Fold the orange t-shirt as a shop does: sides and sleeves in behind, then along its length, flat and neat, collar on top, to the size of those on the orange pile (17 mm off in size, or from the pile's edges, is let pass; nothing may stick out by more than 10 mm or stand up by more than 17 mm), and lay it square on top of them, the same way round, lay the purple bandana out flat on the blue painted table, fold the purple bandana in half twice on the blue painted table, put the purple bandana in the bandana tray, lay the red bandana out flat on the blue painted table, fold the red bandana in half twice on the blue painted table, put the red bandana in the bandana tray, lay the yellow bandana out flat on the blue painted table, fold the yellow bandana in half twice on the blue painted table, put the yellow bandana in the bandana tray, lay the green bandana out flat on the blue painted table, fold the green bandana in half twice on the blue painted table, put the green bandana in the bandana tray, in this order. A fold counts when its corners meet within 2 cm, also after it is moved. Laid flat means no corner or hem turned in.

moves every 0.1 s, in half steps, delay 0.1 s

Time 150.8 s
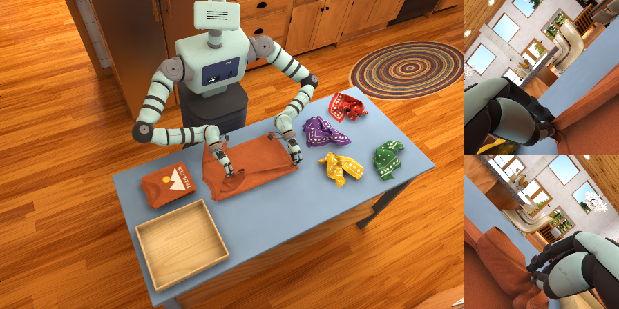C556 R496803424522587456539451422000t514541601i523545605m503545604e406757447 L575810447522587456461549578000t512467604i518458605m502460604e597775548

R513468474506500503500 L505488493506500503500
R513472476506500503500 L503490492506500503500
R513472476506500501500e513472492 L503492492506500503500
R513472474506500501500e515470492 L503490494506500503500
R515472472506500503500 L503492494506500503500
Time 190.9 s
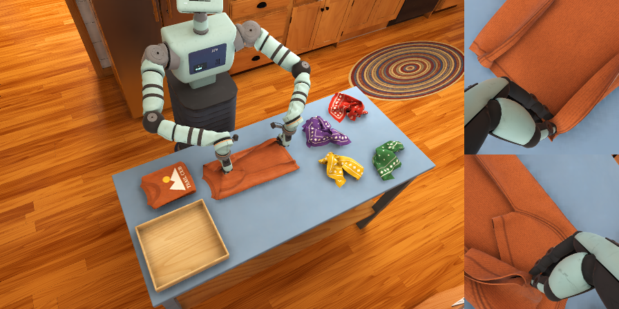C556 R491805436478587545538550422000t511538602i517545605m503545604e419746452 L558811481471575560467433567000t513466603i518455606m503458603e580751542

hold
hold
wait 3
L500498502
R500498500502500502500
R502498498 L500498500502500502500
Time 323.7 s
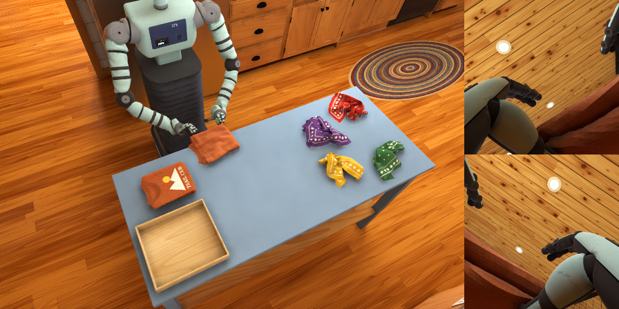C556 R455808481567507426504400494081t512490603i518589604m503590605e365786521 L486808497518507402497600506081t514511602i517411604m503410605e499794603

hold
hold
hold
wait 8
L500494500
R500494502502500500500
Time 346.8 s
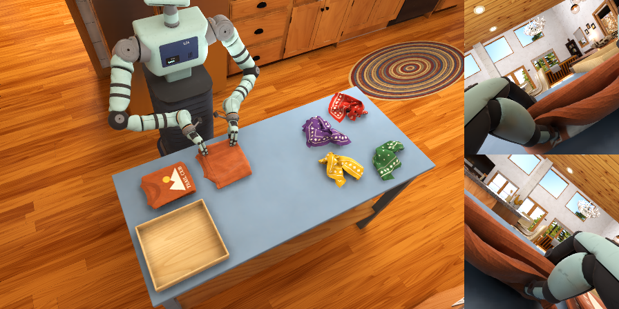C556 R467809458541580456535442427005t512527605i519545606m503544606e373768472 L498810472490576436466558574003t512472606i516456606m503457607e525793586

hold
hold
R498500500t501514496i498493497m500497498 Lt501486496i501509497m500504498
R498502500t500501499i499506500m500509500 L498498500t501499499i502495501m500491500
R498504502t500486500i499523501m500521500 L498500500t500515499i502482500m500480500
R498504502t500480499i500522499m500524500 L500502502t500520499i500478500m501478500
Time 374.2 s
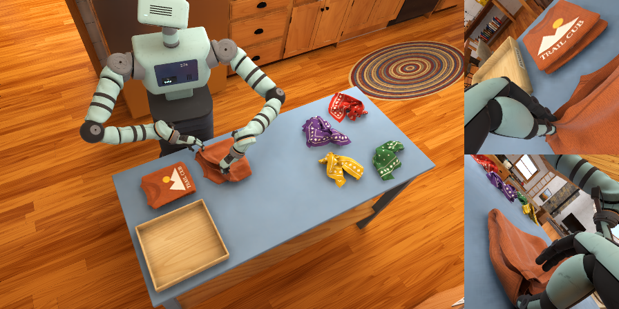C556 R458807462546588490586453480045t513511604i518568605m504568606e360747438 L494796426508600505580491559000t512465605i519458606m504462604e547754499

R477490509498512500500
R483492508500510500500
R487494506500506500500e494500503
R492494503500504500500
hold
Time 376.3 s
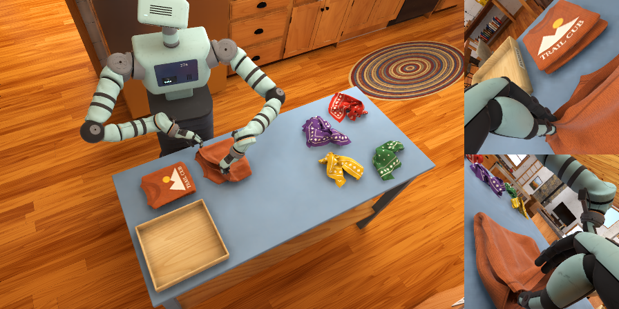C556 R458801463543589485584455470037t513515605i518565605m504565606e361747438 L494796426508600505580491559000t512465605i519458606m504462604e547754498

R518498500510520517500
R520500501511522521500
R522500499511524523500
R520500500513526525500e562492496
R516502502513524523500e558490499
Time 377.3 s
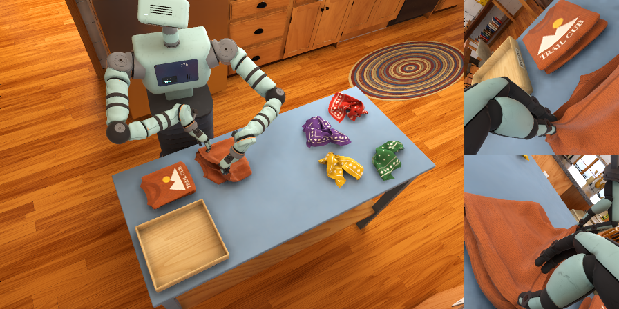C556 R466803462508600495576491435037t513515605i518565605m504565606e387746437 L494796426508600505580491559000t512465605i519458606m504462604e547754499

R498508500
R498510502
R498512502
R498512502
R498510502
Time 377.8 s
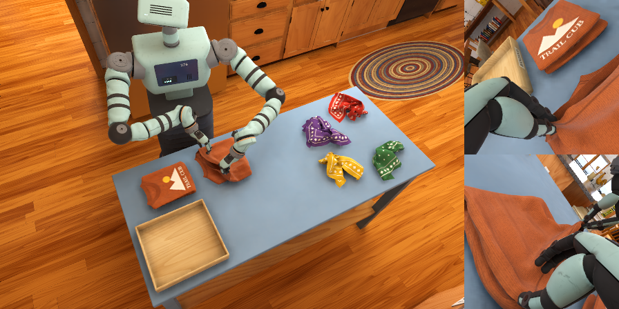C556 R467807462506600495575493434037t513515605i518565605m504565606e387748437 L494796426508600505580491559000t512465605i519458606m504462604e547754499

R498508502
R496504502
R496500500
R498498500
hold
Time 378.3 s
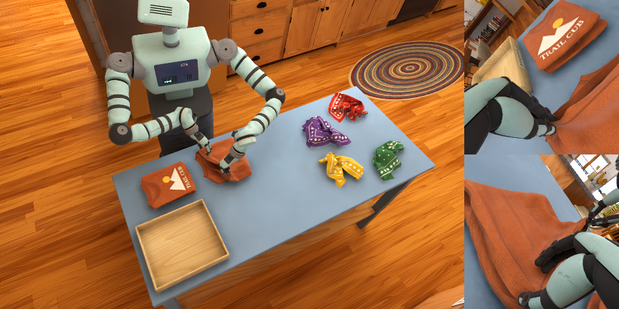C556 R466809462506600495575493434037t513515605i518565605m504565606e387749438 L494796426508600505580491559000t512465605i519458606m504462604e547754499

hold
R496498502t500502499i500498500m500498499
R497498504t500505499
R495498505t501512498i500494499m500496499
R495498505t501512498i500494499m500496499
Rt500499500i500499500m500499500
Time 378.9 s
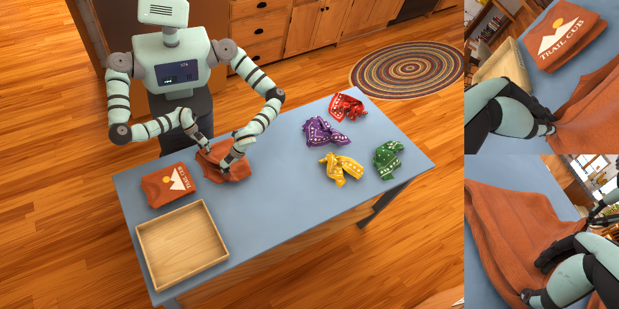C556 R466809463506600495575493434027t513521604i518561605m504562605e387750438 L494796426508600505580491559000t512465605i519458606m504462604e547754499

R497496504t499500501i500498501m500496501
R495496505i500498501
R495498505m500496501
R495498505t500503500i500495500m500495500
Rt500503500i500495500m500494499
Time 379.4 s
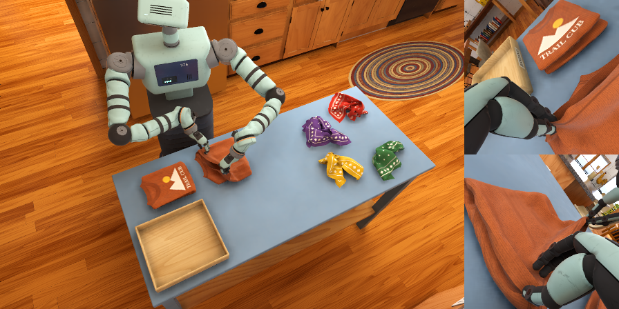C556 R465810464506600495575493434021t513523604i518557605m504557606e386750438 L494796426508600505580491559000t512465605i519458606m504462604e547754499

R497498504t500503500i500495500m500494499
R495498505t500503500i500495500m500495500
Rt500503500i500495500m500495500
R497496504t500503500i500495500m500496500
Rt500504500i500494500m500495500
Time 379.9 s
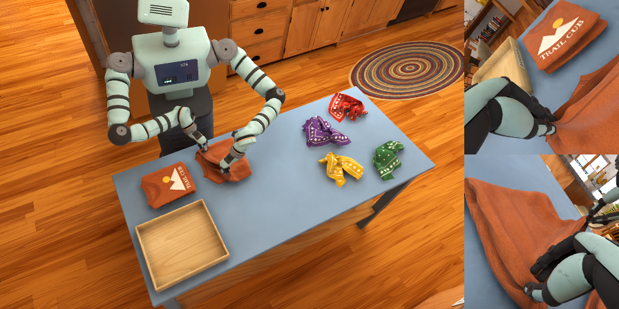C556 R464810464506600495575493434010t513527604i518550606m504549605e386750438 L494796426508600505580491559000t512465605i519458606m504462604e547754499

Ri500494500m500495500
R498498502t500504500i500494500m500495500
Rt500504500i500494499m500495500
Rt500504500i500494498m500495500
Rt500504500i500495498m500495499
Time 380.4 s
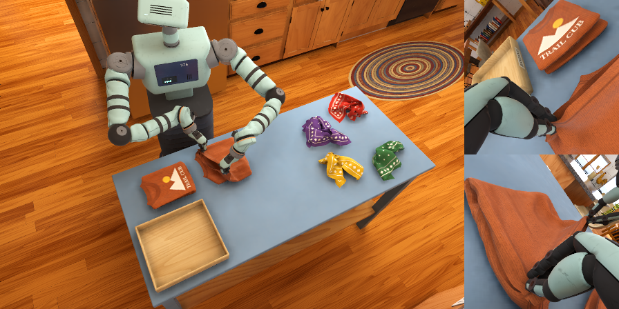C556 R464810464506600495575493434000t513532604i518542606m504543606e386751438 L494796426508600505580491559000t512465605i519458606m504462604e547754499

Rt500505500m500496499
Rt500506500
Rt500507499
Rt500508499i499499500m500499500
Rt501512495i499495498m500497498
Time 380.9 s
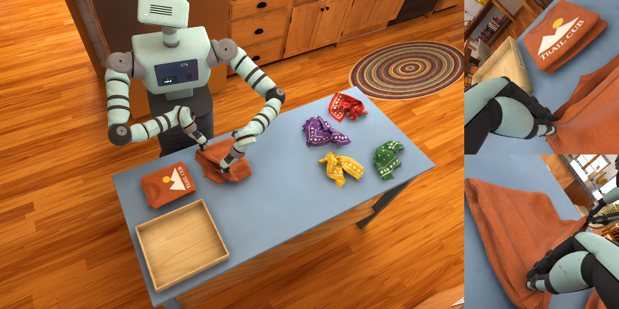C556 R464810464506600495575493434000t513534606i518542605m504539605e386751438 L494796426508600505580491559000t512465605i519458606m504462604e547754499

Rt502518492i498490496m500494497
Rt502523490i498485493m501491496
Ri498485493m501492496
hold
Rt503519492
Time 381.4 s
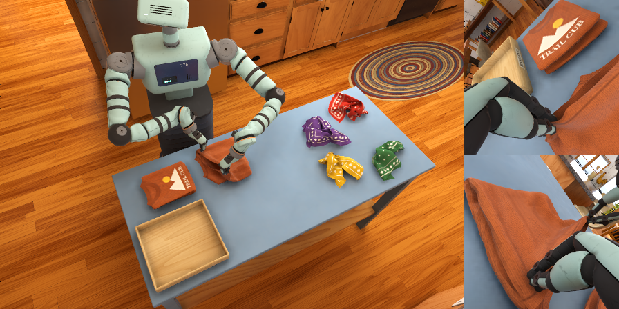C556 R464810464506600495575493434000t512540604i518542605m503537605e386751438 L494796426508600505580491559000t512465605i519458606m504462604e547754499

hold
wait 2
R496494500t503517493i497487494m501495497
R494490501t502503498i499499499m500507500
R494484503t501485501i499516501m498523501e500486496
R492482503t500473500i499526500m500529501e499482494
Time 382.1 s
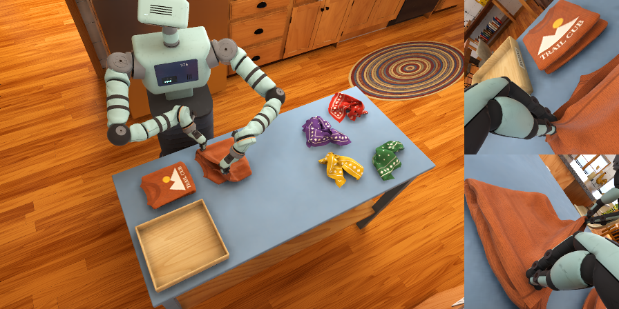C556 R464808464506600495575493434000t513539604i520544606m504540605e385750438 L494796426508600505580491559000t512465605i519458606m504462604e547754499

R490480501t500471501i499522500m500523501
R490480501t500478499i499517499m501513499
R490482501t500488499m500508499 L500494504
R492484503 L503492508
R492488501m500503500 L507490511498500502500
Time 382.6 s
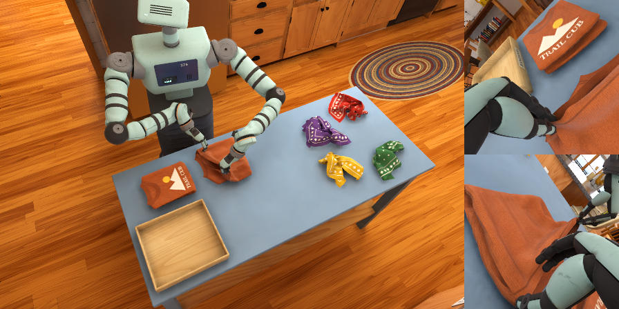C556 R462804464506600495575493434047t513509604i518570605m503569605e384746437 L494796426508600505580491559000t512465605i519458606m504462604e547754499

R492490501498496496500 L514486516
R492492501497492494500 L519482520
R492494501497490492500 L521480524500500502500
R490494501495486489500 L522478528498500502500
R490492503492484487500 L524476527498500502500
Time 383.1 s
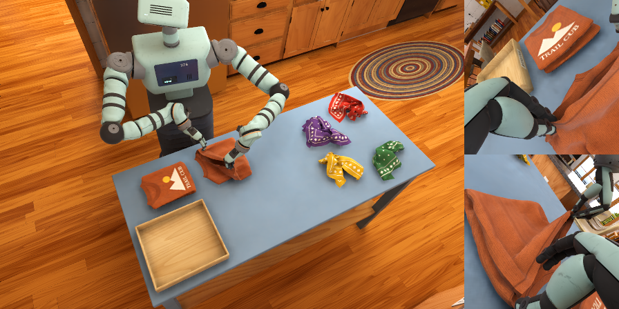C556 R460802464511599493578487439050t513508604i518570605m503571605e380745436 L499792431506600504580493559000t512465605i519458606m504462604e551752504

R490494501492484487500 L528476529498500502500
R490494501492482485500 L528476531499500504500
R490494501492480485500 L528474533
R492496499492480485500e464490500 L528474531498500502500
R490496501492480485500 L526474529499500504500
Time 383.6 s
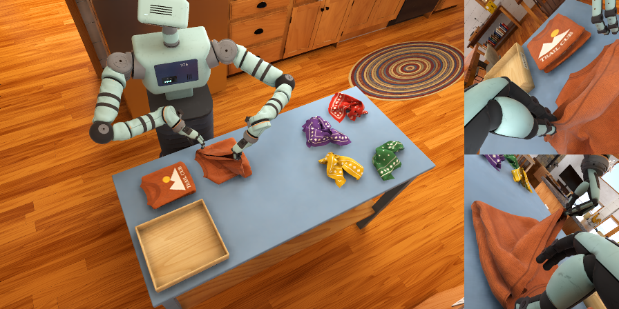C556 R458801464526596489585472455050t513508604i518570605m503571605e370746437 L507786439503600502580496559000t512465605i519458606m504462604e558748514

R492494501492480485500 L526476529
R492496501492482485500 L526478527498500502500
R492498501494484487500 L521480526
R494498501495486489500 L517482520500500502500
R494496499495488491500 L514486516500500502500
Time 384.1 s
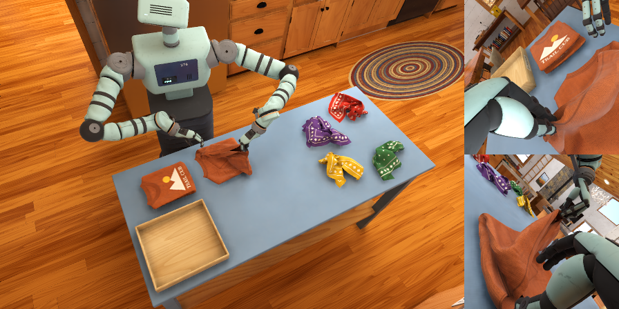C556 R457800464540591488587458473050t513508604i518570605m503571605e361745438 L514781446501600500580499560000t512465605i519458606m504462604e562743524

R496496500497492492500 L510488513
R498498500498494496500 L505492509
R498498500
hold
hold
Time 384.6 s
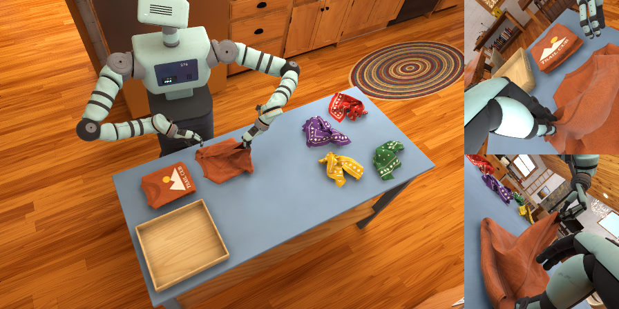C556 R457800464545589489586454479050t513508604i518570605m503571605e357745439 L516779448500600500580500560000t512465605i519458606m504462604e564741527

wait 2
L498496502
hold
L498492502498500500500
L496486502498500502500
L493478505498498502500
L491470505496498502500
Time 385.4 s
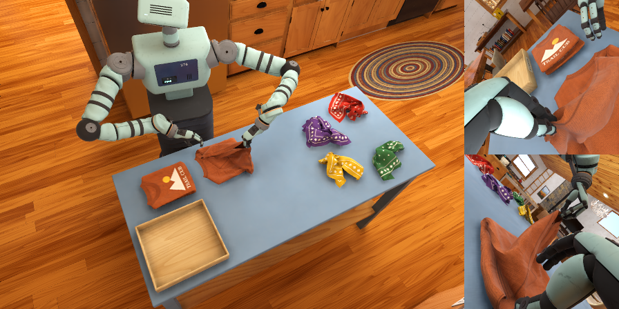C556 R457800464545589489586454479050t513508604i518570605m503571605e357745439 L516777449499600500580501560000t512465605i519458606m504462604e564740528

L489464505495498505500
L489460507495496507500
L489456507495496507500
L487452508495496507500
L487452508495496507500
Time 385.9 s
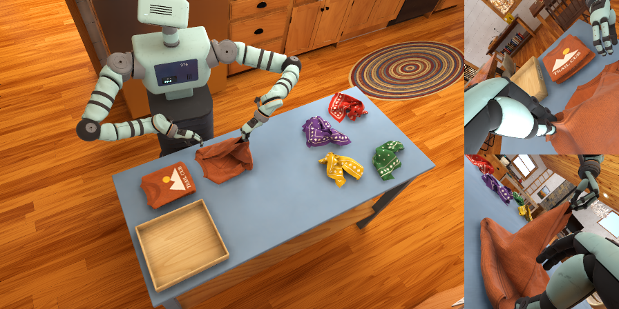C556 R457800464545589489586454479050t513508604i518570605m503571605e357745439 L513767450494600495578508562000t512465605i519458606m504462604e565736530

L487452508495496507500
L489454507497496506500
L489458507497498504500
L489464507495498505500
L491468505497498504500
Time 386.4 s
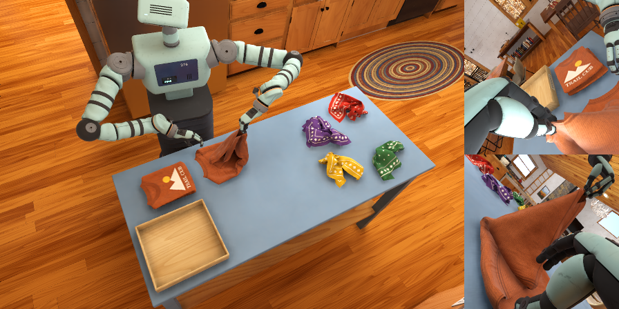C556 R457800464545589489586454479050t513508604i518570605m503571605e357745439 L510756451489599490575515564000t512465605i519458606m504462604e566731532

L493476505499498504500
L495484505t503477491
hold
L498494500498500500500
L498496500
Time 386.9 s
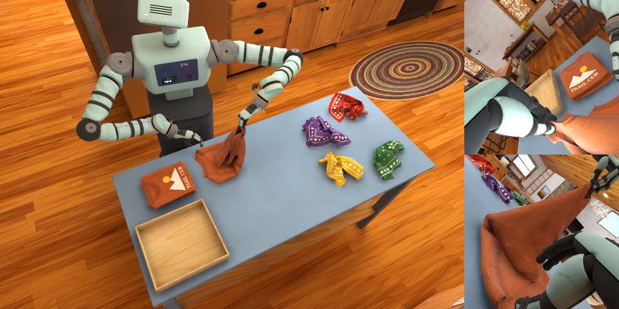C556 R457800464545589489586454479050t513508604i518570605m503571605e357745439 L509751452487598489574517565000t512464605i519458606m504462604e566729533

hold
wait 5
R498496500498502500500t500504500i500497500m500497500 L497496504
R498496496497504504500i500498500m500499500 L495496505
R499494492493506509500t500510500i500494500m500497500 L491494507
R501492490490508513500t500503500i500497500m500497500e531476486 L487494508
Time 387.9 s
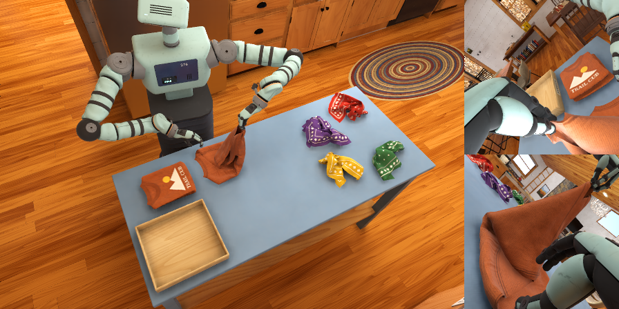C556 R457800463543589487586455478046t513510604i518569605m503569605e358745439 L509751452487598488574518565000t512464605i519458606m504462604e566729534

R500492486488512518500t500506500i500495500e540472485 L483494510
R502492482487514522500t500498500i500499500 L481492512
R501492480483514524500 L479490513
R500490480481516527500i500501500 L475490513
R499490478481516529500t500499500i500501500 L476490515
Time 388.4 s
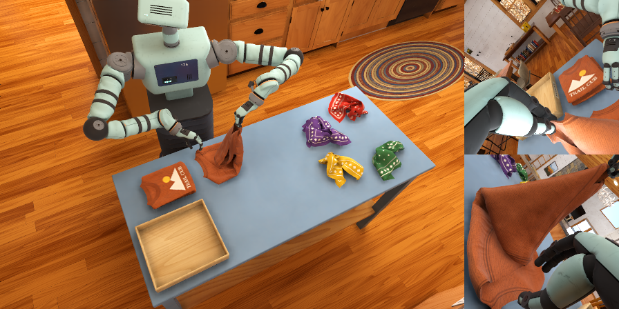C556 R457799458525593472591468474039t513514604i518564605m503566605e368739435 L505750454487598488574518565000t512464605i519458606m504462604e566727534

R501490476481516529500 L476492515
R501490476479518527500e560482499 L476492515
R501490478479518527500 L476490515
R501492478483516526500 L477490513
R499492478485516524500 L479492513
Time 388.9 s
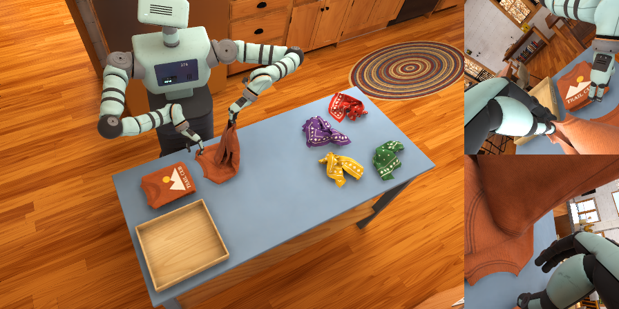C556 R456797451498589455592484464040t513513604i518565605m503566605e383734434 L499749458487598488574518565000t512464605i519458606m504462604e566726533

R498492482485514522500 L479492511
R500494486486510518500 L481492508
R501496488490508513500 L485494508
R499496492493506509500 L489494507
R498496496497504504500
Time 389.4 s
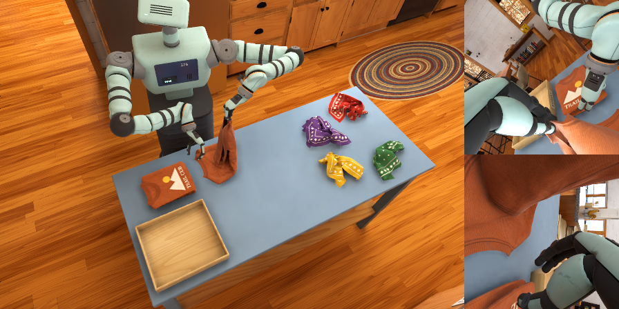C556 R456796444472579445588498453040t513513604i518565605m503566605e394733436 L494747460487598488574518565000t512464605i519458606m504462604e566725532

R498496498498502502500
hold
hold
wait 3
R498496502502500498500t500497500i500503500m500502500
R500496500506498497500t500496500i500504500m500503500
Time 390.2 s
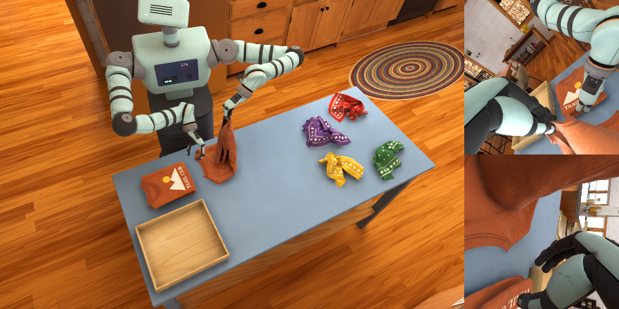C556 R456795444469577444588500452040t513513604i518565605m503566605e395732436 L494747461487598488574518565000t512464605i519458606m504462604e566724532

R501498496512498497500m500503500
R503498494515498494500
R505496491519496492500
R507496491523496489500e463490493
R509496489527496487500
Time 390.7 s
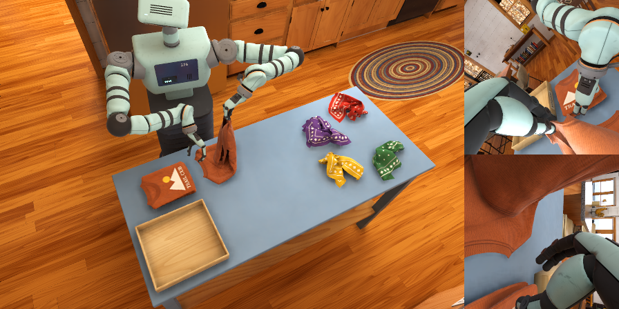C556 R458795442474584453589501454047t513509604i518569605m503569605e390732435 L494747461487598488574518565000t512464605i519458606m504462604e566724532

R510496487529494486500
R510496485531494486500
R510496485532494484500
R512498484534494484500
R514498486534492484500
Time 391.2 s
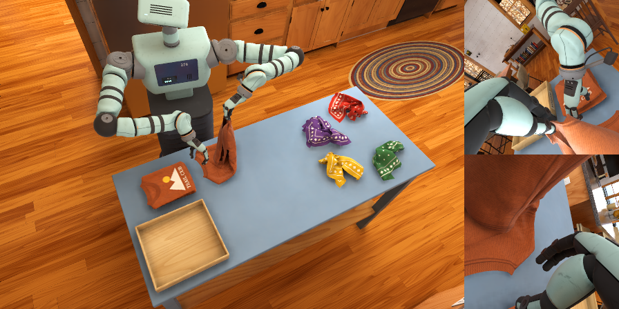C556 R462796439488597478591502459047t513509604i518569605m503569605e378731434 L494747461487598488574518565000t512464605i519458606m504462604e566724532

R514498486534492484500
R515498488533494486500
R515500488531496486500
R515500490529496486500
R513500492527494487500
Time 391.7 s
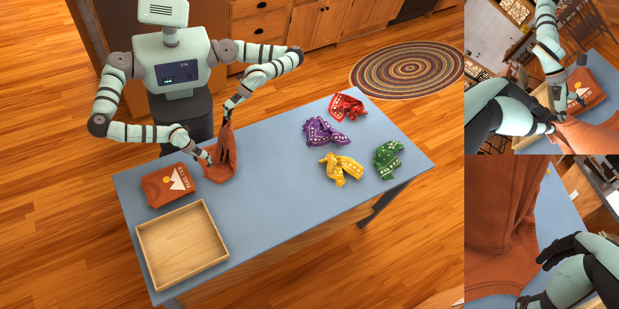C556 R467796436501600509594502465047t513509604i518569605m503569605e373733434 L494747461487598488574518565000t512464605i519458606m504462604e566724532

R513500494525494489500
R516500496523496491500
R518502500521496491500
R521506503521496491500
R523510503521496493500
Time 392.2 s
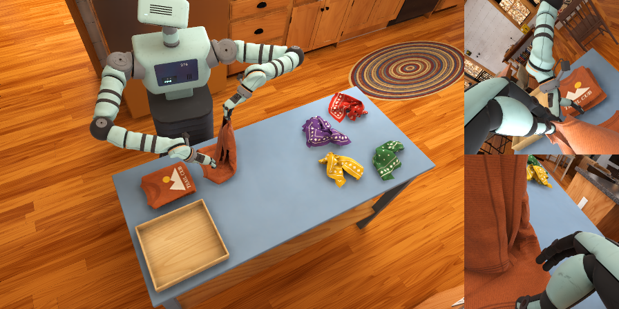C556 R472797435510594532595500470047t513509604i518569605m503569605e374738435 L494747461487598488574518565000t512464605i519458606m504462604e566724532

R527510505521496493500
R527510505521496493500
R527512507521496493500
R527510507519496494500
R523508505516496496500
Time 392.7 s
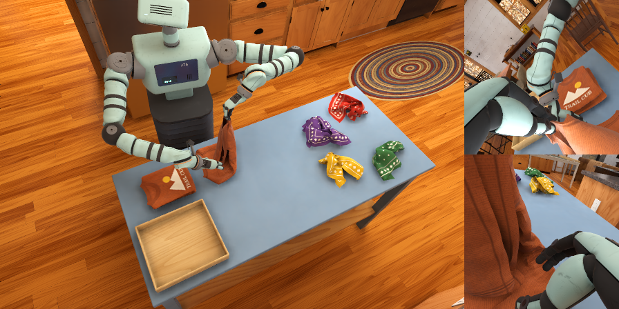C556 R480800436514584552596500474047t513509604i518569605m503569605e382750438 L494747461487598488574518565000t512464605i519458606m504462604e566724532

R519508506514498496500
R515506506510498497500
R511504505506498497500
R504500503504500498500
hold
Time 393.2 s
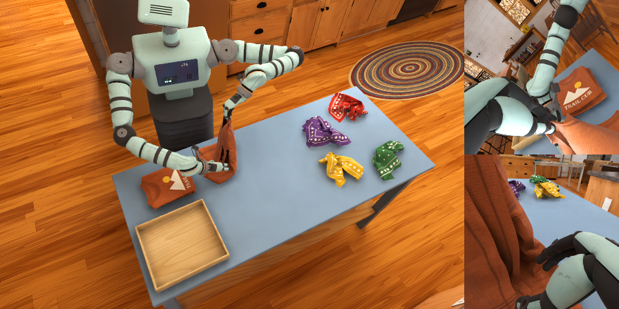C556 R486803438515577562597500477047t513509604i518569605m503569605e389756441 L494747461487598488574518565000t512464605i519458606m504462604e566724532

hold
hold
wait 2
R496496500
hold
hold
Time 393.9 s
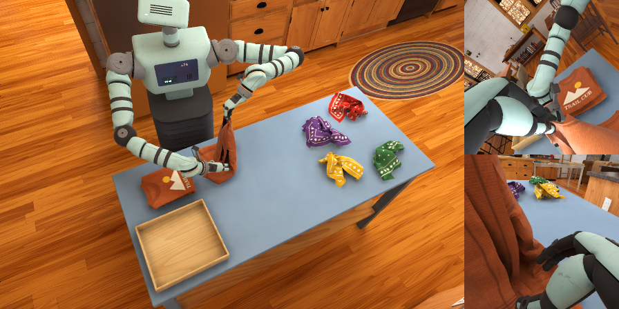C556 R486803438515576563597500476047t513509604i518569605m503569605e389756441 L494747461487598488574518565000t512464605i519458606m504462604e566724532

hold
R499498504
R499500508
R498502514
R498504518
R500504520
R501504522
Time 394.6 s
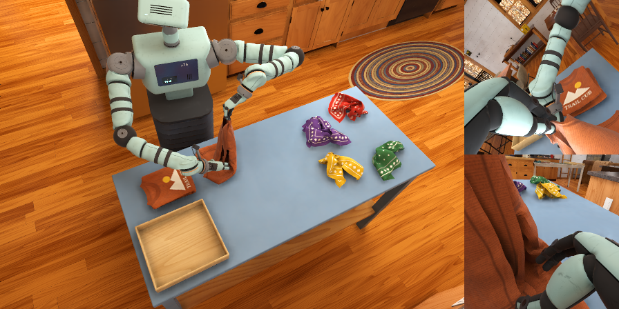C556 R486804440515576563597500476047t513509604i518569605m503569605e389757441 L494747461487598488574518565000t512464605i519458606m504462604e566724532

R501506522
R501506524
R501506522e502498498
R500504518e502496498
R499502512e502502502
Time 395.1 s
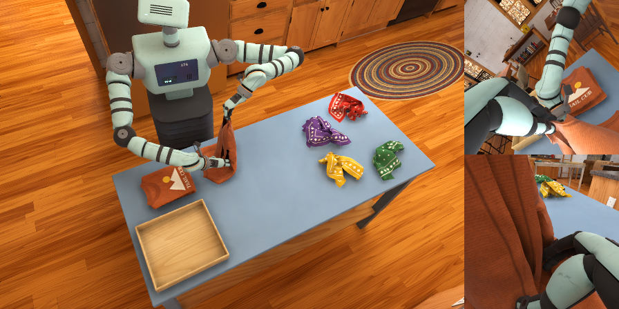C556 R487806446515576563597500476047t513509604i518569605m503569605e388757441 L494747461487598488574518565000t512464605i519458606m504462604e566724532

R499500508
R497498506
hold
hold
hold
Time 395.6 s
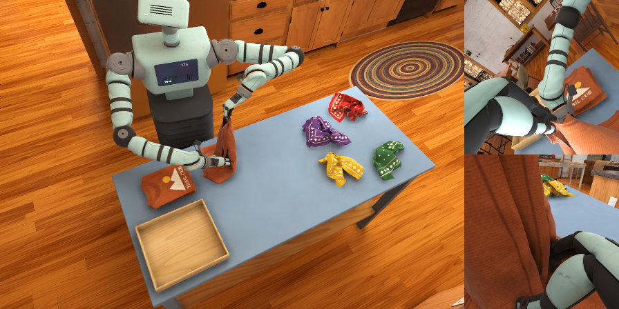C556 R487807448515576563597500476047t513509604i518569605m503569605e388758441 L494747461487598488574518565000t512464605i519458606m504462604e566724532

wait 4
Rt500503500i500499500m500499500
Rt500508500i500496500m500498500
Rt501512499i500493499m500496499
Rt501511499i500493499m500496499
Rt501514498i500490499m500493499
Rt500507499i500494500
R496496502t500506499i500494500m500495500
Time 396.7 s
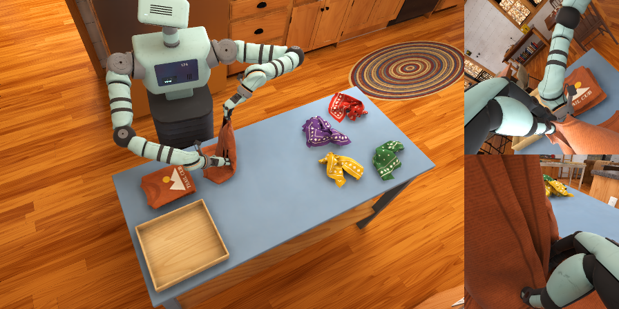C556 R487807448515576563597500476028t514522603i518561605m503564605e388758441 L494747461487598488574518565000t512464605i519458606m504462604e566724532

Rm500496500
R496498502t499500500
Rt499499501m500498500
Rt500502500i500498500m500497500
R496496500t500502500
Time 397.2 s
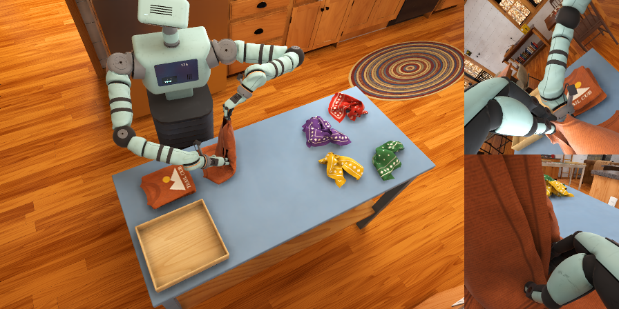C556 R487807448515576563597500476017t513527603i518555604m503558604e388758441 L494747461487598488574518565000t512464605i519458606m504462604e566724532

Rt501507498i500495499m500496499
R496496502t501511497i499493498m500495499
Rt501511497i499492498m500495499
R496498502t500509497i500493498m500496499
Rt500507497i500494498m500496499
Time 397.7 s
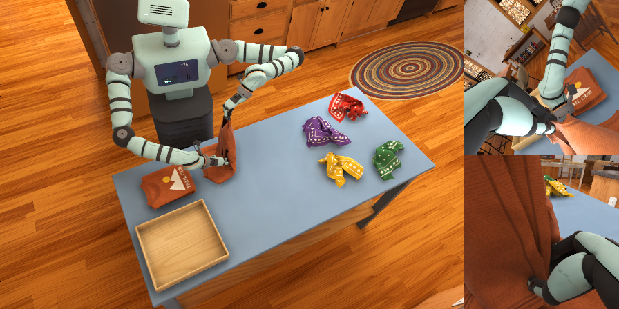C556 R487807448515576563597500476002t514536601i517549603m503553604e388758441 L494747461487598488574518565000t512464605i519458606m504462604e566724532

Rt500507497
R496496502t500507497m500497500
Rt500508497i500493498m500497500
hold
hold
Rt501509497i499492497m500497499
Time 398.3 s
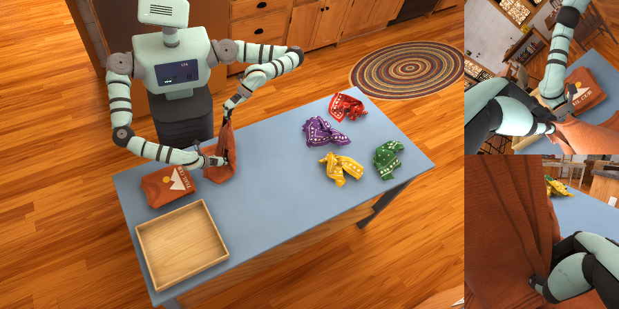C556 R486807448515576563597500476000t514537601i518548604m503548604e387758441 L494747461487598488574518565000t512464605i519458606m504462604e566724532

hold
hold
Rt501510496i500491497m501497499
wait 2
R494494503m500496499 L498498500
R492492503 L498502498
R493488505i499491497 L497504494
R491484505i499490497 L499506490502500498500
R487482508 L498510486502502498500
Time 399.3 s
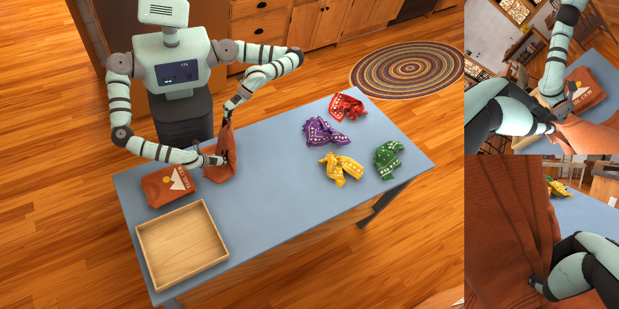C556 R486806449515576563597500476000t514537602i518548604m504548604e386757441 L494748460487598488574518565000t512464605i519458606m504462604e565725531

R485480510t500511495i499490496m500496498 L498514484
R485478512t501512495 L502518482
R485476512 L501520480500502498500
R485476512 L501520478502502498500
R486476514 L501522476502502498500
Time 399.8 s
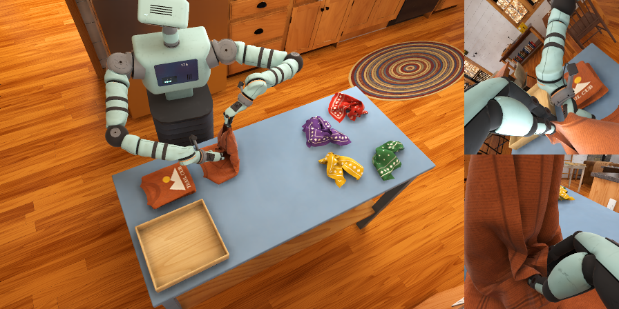C556 R482801451516577562597500476000t514536602i518547605m504547604e382753439 L495753455487599489575516564000t512464605i519458606m504462604e565730527

R486478514 L501524474
R488480516 L502524471500502496500
R490482517496498500500 L502526471501502496500
R490484519490496501500 L502526471502502498500
R491482525486494502500 L502526471500502498500
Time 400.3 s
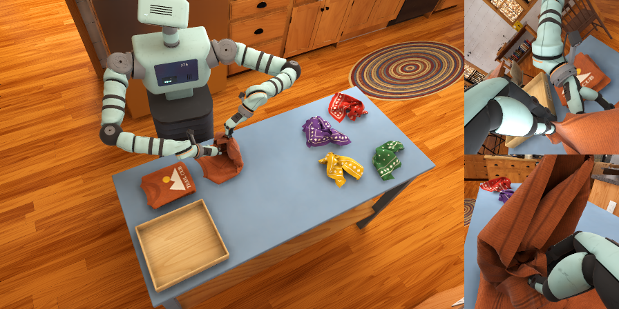C556 R479796454515577561597500477000t514537602i518547605m503547604e378749437 L496761447489599491577514563000t512464605i519458606m504462604e563736520

R490480530480494502500 L502526469500502498500
R488480532474492503500 L502526469502502498500
R488480532470490504500 L502524471501502496500
R488480534466488504500 L503524473
R488482536466488504500 L501524474500500498500
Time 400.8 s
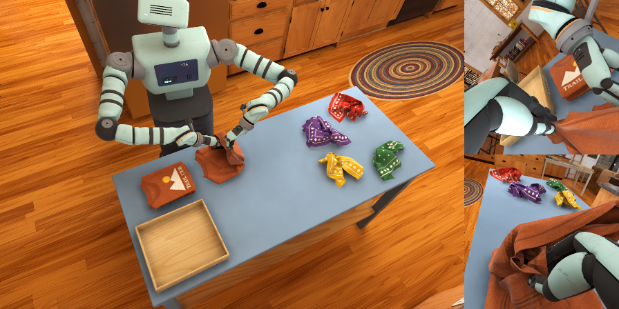C556 R477792461509589545599498483000t514537602i518547605m503547604e379736434 L497769438491599493579511561000t512464605i519458606m504462604e559741513

R491484537464488504500 L503522475500502498500
R490484535464488504500 L501520478
R490484533466488504500 L501518480502502498500
R490486531468490504500 L502514482
R491488525470492504500 L500512484500500498500
